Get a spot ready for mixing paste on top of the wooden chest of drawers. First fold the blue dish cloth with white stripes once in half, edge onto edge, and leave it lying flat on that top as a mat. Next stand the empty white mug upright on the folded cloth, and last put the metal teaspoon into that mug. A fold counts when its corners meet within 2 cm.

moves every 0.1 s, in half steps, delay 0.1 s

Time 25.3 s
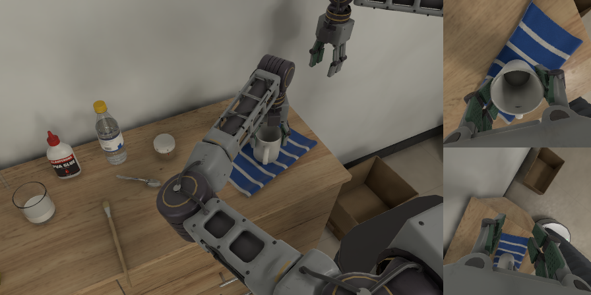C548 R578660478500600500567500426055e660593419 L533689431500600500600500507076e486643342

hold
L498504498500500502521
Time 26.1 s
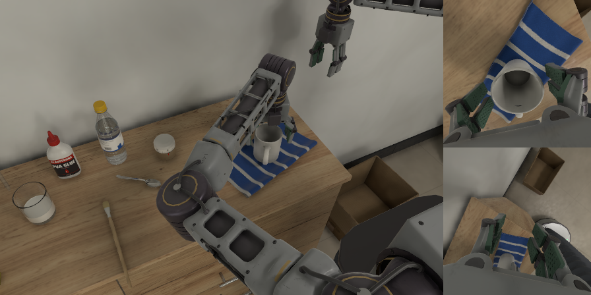C548 R578661478500600500567500426055e660593419 L533686431499600500600501507105e486640343

L483416495500498498490e495468507
L448436484500484500500
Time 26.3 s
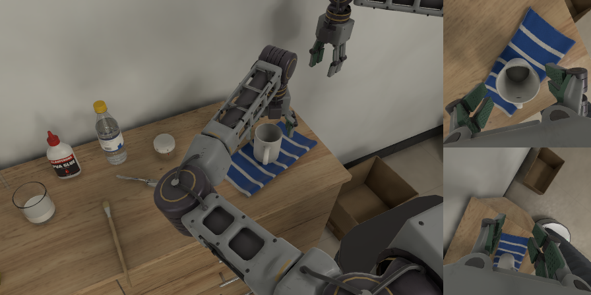C548 R578661478500600500567500426055e660593419 L532677431499600500600500507105e485637343

L411466476500468500483
L388488469500460500500
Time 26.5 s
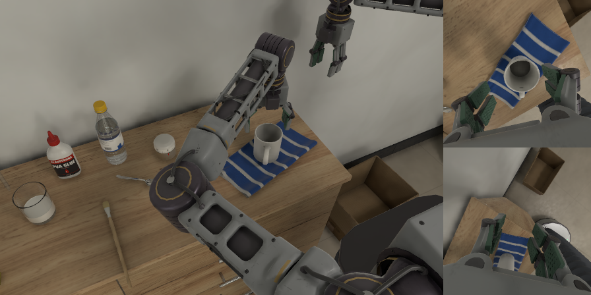C548 R578661478500600500567500426055e660593419 L526672429499600500599501514093e480636339

L382498468498460500489
L382500466498460500500
